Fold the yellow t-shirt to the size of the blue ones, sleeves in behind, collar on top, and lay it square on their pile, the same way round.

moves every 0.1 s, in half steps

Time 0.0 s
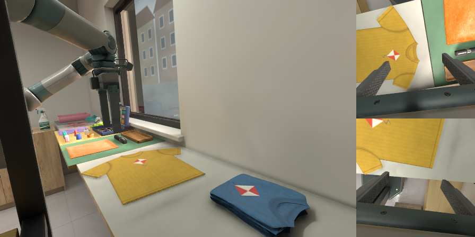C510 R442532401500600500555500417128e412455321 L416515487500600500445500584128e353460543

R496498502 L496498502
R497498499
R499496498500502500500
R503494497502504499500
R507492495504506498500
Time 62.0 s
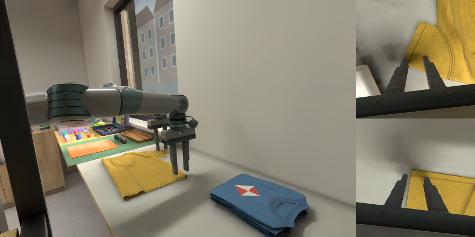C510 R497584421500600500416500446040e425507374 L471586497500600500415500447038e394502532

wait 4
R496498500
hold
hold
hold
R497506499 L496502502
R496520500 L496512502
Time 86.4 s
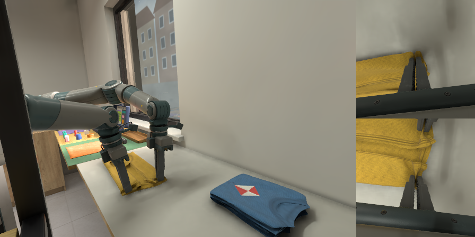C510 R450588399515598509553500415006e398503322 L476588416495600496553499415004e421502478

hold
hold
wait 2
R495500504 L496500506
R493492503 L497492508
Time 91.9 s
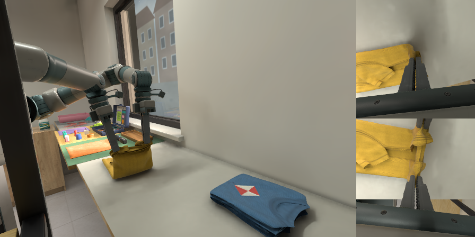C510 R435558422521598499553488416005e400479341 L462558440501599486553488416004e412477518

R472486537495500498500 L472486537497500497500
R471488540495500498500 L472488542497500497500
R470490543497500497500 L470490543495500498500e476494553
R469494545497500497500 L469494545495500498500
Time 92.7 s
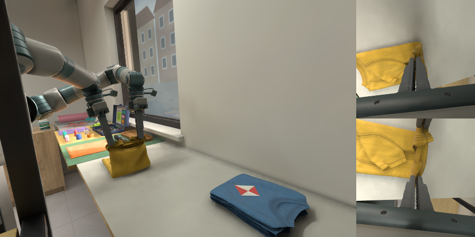C510 R426556437525597494553481417005e402474358 L452556454504598480553481417004e403476538

R463514552494500496500 L462514550494500496500
R462518550494500496500 L462518550494500496500
R462520550494500496500 L464520549494500496500
R463522548494500496500 L465522547494500496500
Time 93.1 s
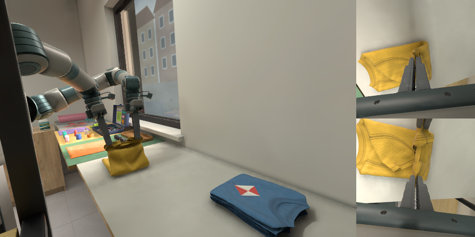C510 R420559445527596490552477418005e402473370 L447559463507597477552477418004e397478549

R465524547 L465522547
R466526544496500495500 L466526544495500498500
R467528542496498495500 L468528543495500498500
R469532541494500496500 L469532541494500496500
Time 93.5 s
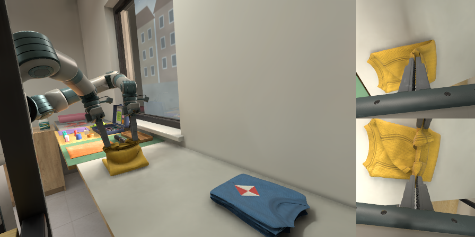C510 R415564453529595487552473419005e402474381 L442564471508596474552473419004e391483559

R470536538495500498500 L470534538
R472538537495500498500 L471536536496500495500
R474536532497500497500 L475538534497500497500
R475536530497500497500 L475536530497500497500e471526536
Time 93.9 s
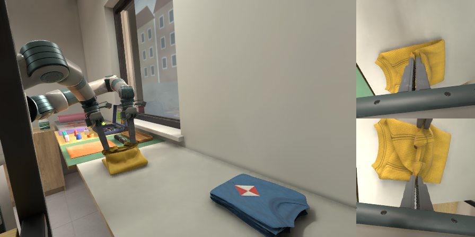C510 R411570460530594484551470420005e402478392 L437570478511595471551470420004e385488567

R478534526497500497500 L476536527497500497500e474522530
R479534524 L479534524497500497500
R482534520498500496500 L482534520
R483534518 L486532519
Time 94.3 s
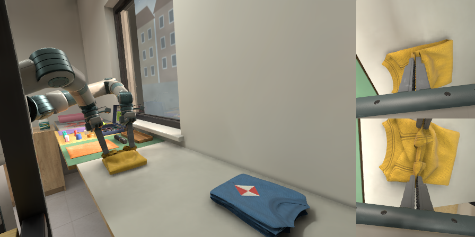C510 R408576464532593482551468420005e401481399 L434576482512594469551468420004e381492572

R487532516 L487532516497500499500
R488528513 L488528513
R489524511 L489526511
R490516508497498499500 L492516506
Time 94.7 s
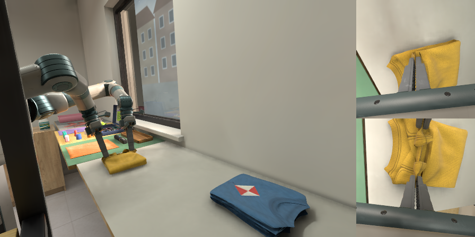C510 R406581467532593482550467420005e401484403 L432581485512594468551467420004e379495574

hold
hold
R497500497500500500500
hold
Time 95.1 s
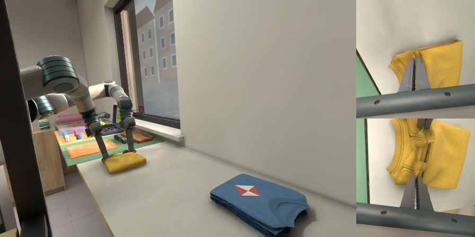C510 R405583468533593481551466421005e401485405 L432583485512594468551466421004e379496575

hold
R499498498
hold
L498498496
hold
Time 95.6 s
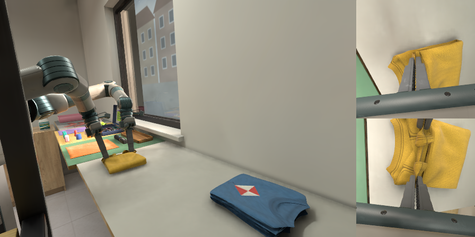C510 R406583468533593482551466421005e401485405 L432583485512594468551467421004e379496575

hold
hold
hold
R496496500500500500513 L497496499500500500515
R494494502500500500525 L496494502500500500526
